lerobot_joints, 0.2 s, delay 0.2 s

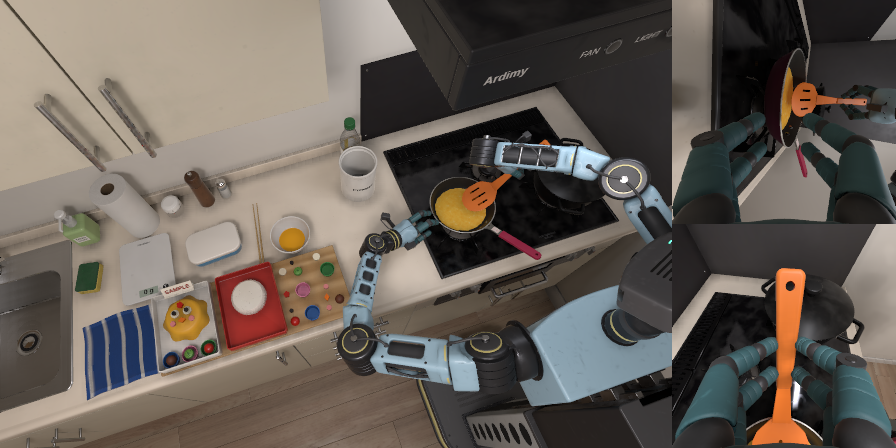R joints 111 -5 -130 58 95 -106 -139, 561 -159 1063, 7 -77 -63, -99 -13 4, 15, tips 19 -13 130, 19 18 131, -19 15 131, -19 -14 130. L joints 46 63 -67 95 -34 42 -91, 506 144 950, 25 -91 -34, 9 -33 94, 38, tips 19 27 131, 19 -27 131, -19 -28 131, -19 27 131. Torso joints 721. Base. Camera 45 521 2061, 44 -9 -89, -29 -95 -5
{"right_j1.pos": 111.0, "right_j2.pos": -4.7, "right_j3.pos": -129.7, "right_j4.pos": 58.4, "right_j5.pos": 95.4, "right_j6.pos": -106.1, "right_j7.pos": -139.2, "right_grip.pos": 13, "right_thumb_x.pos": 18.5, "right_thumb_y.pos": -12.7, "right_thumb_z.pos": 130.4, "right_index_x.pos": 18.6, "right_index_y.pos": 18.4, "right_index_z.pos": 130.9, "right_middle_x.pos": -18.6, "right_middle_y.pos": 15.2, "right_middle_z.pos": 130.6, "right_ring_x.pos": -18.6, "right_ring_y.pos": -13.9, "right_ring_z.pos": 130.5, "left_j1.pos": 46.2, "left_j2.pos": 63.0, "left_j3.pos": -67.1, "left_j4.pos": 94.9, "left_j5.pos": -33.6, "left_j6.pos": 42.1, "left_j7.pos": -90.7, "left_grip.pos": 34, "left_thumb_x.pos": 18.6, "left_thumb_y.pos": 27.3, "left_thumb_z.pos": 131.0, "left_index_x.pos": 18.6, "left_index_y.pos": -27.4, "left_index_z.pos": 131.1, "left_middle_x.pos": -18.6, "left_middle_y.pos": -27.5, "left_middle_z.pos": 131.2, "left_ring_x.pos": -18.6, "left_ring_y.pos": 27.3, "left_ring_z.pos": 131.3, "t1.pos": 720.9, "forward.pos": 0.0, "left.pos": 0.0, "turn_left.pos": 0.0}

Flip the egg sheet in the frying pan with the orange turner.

{"right_j1.pos": 111.2, "right_j2.pos": -4.3, "right_j3.pos": -129.7, "right_j4.pos": 58.9, "right_j5.pos": 95.3, "right_j6.pos": -106.0, "right_j7.pos": -139.1, "right_grip.pos": 0, "right_thumb_x.pos": 18.4, "right_thumb_y.pos": 13.8, "right_thumb_z.pos": 115.8, "right_index_x.pos": 18.6, "right_index_y.pos": -22.6, "right_index_z.pos": 104.9, "right_middle_x.pos": -18.6, "right_middle_y.pos": -28.8, "right_middle_z.pos": 95.6, "right_ring_x.pos": -18.6, "right_ring_y.pos": 27.2, "right_ring_z.pos": 100.5, "left_j1.pos": 46.2, "left_j2.pos": 62.9, "left_j3.pos": -67.1, "left_j4.pos": 94.9, "left_j5.pos": -33.7, "left_j6.pos": 42.0, "left_j7.pos": -90.6, "left_grip.pos": 34, "left_thumb_x.pos": 18.6, "left_thumb_y.pos": 26.8, "left_thumb_z.pos": 131.0, "left_index_x.pos": 18.6, "left_index_y.pos": -27.0, "left_index_z.pos": 131.0, "left_middle_x.pos": -18.6, "left_middle_y.pos": -27.1, "left_middle_z.pos": 131.1, "left_ring_x.pos": -18.6, "left_ring_y.pos": 26.8, "left_ring_z.pos": 131.2, "t1.pos": 720.9, "forward.pos": 0.0, "left.pos": 0.2, "turn_left.pos": 0.0}
